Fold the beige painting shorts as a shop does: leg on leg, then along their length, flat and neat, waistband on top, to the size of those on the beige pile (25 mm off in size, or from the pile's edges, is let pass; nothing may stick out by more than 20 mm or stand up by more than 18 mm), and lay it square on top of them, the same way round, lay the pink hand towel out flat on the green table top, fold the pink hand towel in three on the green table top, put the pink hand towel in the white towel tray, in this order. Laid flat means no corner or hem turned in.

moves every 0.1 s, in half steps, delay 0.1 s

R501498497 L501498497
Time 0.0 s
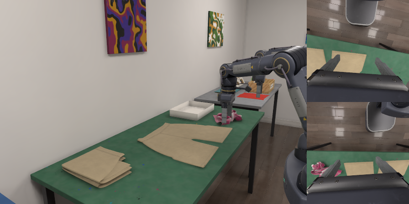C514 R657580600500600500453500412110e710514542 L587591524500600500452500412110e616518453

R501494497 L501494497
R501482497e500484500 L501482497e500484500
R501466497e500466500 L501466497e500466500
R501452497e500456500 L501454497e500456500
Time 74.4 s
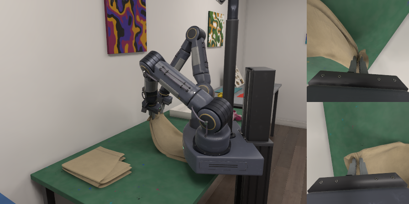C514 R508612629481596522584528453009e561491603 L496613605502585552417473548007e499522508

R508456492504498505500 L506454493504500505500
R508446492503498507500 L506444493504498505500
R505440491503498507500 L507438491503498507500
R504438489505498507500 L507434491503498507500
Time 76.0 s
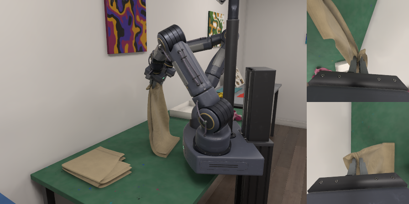C514 R508561622462588529580547463009e606496592 L496562598483578560420454538007e517497488

R483430486502492506500 L491430480502490506500
R482434484502492506500 L491432480502492506500
R481438482502492506500 L491436478502492506500
R480450483504490505500 L491450478502492506500
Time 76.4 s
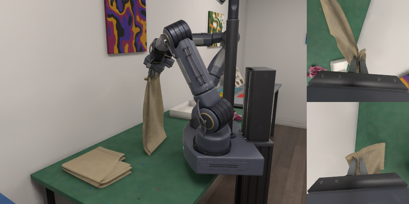C514 R504548619458586527581550468009e607497594 L494548595477577560419450532007e523493483

R479458481502490506500 L488458477502490506500
R476470480502488506500 L488470477502486504500
R476478480502484504500 L487478475502484504500
R473484479502482504500 L487482475502482504500
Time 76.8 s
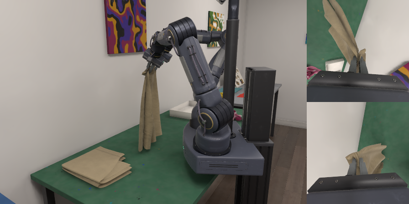C514 R499539615452584525582553477009e605496596 L491539590468575558418447524007e527491480

R469484478500480504500 L485484476500480504500
R465486478499480503500 L483486475499480503500
R462486477501480502500 L478486475501480502500
R458488474502478504500 L476486473501478502500
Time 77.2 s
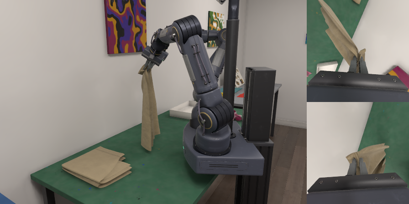C514 R491536611448583517583554489009e601495598 L487536585459574553417446512007e531489478

R457488475500478504500 L477488473499478503500
R457488475499480503500 L478488475499480503500
R454490474501480502500 L474490474502480504500
R451490473502480504500 L471490473502478504500
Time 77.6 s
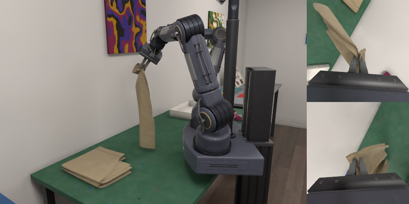C514 R481533606444583509583556502009e593493600 L482534580450574545417444499007e533488478

R451490471500480504500 L473490472499478503500
R452492470499480503500 L473492472499480503500
R453494472499480503500 L473494472501480502500
R452494470500480504500 L473494472501478502500
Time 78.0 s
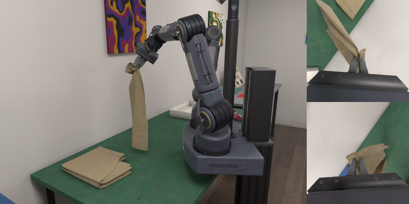C514 R470532600442582500581557514009e584491601 L475533575442573537419443486007e534488478

R454494468502480504500 L473494472500480504500
R455494467502478504500 L475496472500480504500
R457496466499478503500 L475496472501478502500
R458498468499480503500 L475496472501478502500
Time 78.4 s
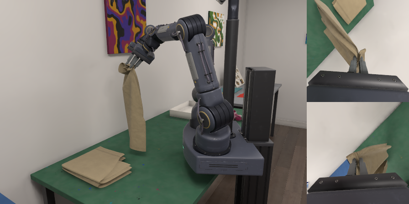C514 R460532594441580491576559527009e574489601 L469532569436572528423441474007e535488479

R458498468499480503500 L473498472499480503500
R457498466499480503500 L473498472498480501500
R458498464501480502500 L473498472498478501500
R457498462501480502500 L472498471499478503500
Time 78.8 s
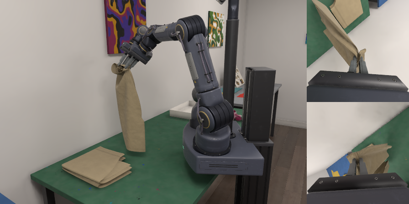C514 R450532587443580481571560538009e563489599 L463532563432571517429441462007e534488481

R457498462498480501500 L475498472501480502500
R457498462498478501500 L473498472501480502500
R457500462499480503500 L472500471498480501500
R457500460499480503500 L472500471498478501500
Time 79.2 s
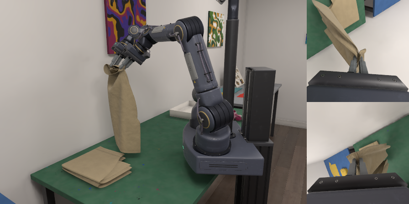C514 R441532580446580473565560547009e552490598 L457532559430571507435440453007e533489484

R458500459499480503500 L470500471501480502500
R458500457499480503500 L470502471501480502500
R455502456501480502500 L470500470499478503500
R455502456500480500500 L470502471498478501500
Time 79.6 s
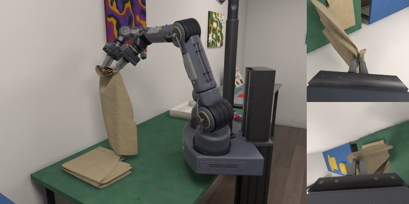C514 R430532570450579464555561557009e539493596 L449533552429570494444440443007e531490487

R458502457498480501500 L470504471498480501500
R462504462499482503500 L474502474501482502500
R467504464499484503500 L479502476501484502500
R477500471498488501500 L484500483498488501500
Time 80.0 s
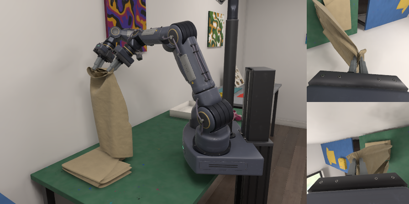C514 R421534562456579457546561564009e526499593 L442534546430570484454439436007e528492491

R485500480498492501500 L490500487498492501500
R493500490 L496500491
L500498496501498502500
hold
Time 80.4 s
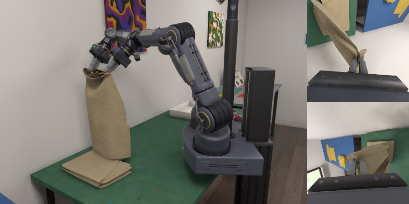C514 R417534558458578454542562566009e520502591 L440535544431570480457438434007e527493492

hold
L504498498
hold
hold
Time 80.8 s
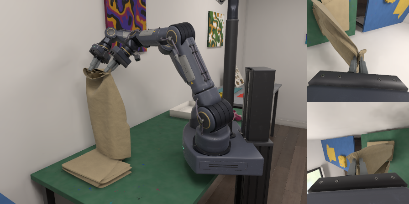C514 R417534558458578454542562566009e520502591 L440535544431569480457438434007e527493492

hold
hold
hold
hold
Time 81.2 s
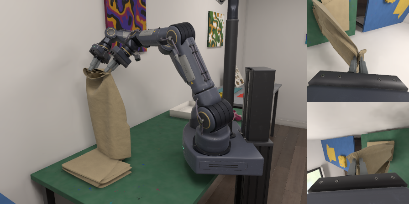C514 R417534558458578454542562566009e520502591 L440535544431569480457438434007e527493492

hold
hold
hold
hold
